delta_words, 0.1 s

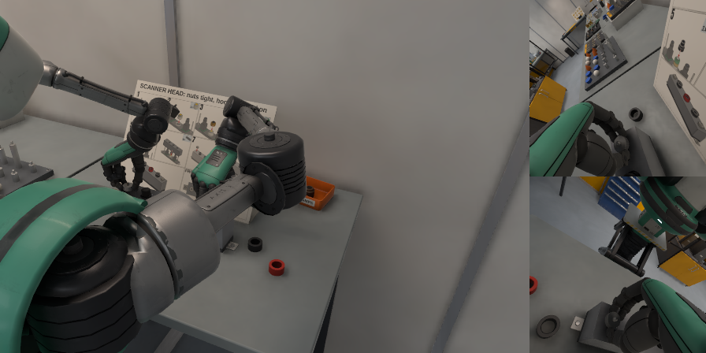R -77 504 722, 1 100 0, -54 1 -84, 16, tips 14 30 124, 24 63 125, 6 60 125, -10 40 63, -21 40 57. L -302 505 810, 1 100 -1, 97 -1 -25, 17, tips 15 -30 124, 24 -62 125, 6 -62 125, -10 -41 61, -21 -40 55. Base. Camera 598, 3 50 87, 100 -5 0

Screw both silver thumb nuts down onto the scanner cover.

R right 2 near 1 cw 31 close 15t504520494i498489497m500491496r500500498l501500499 L left 1 cw 31 close 15t501482494i498510497m500507497r500500497l500500498 B500500500
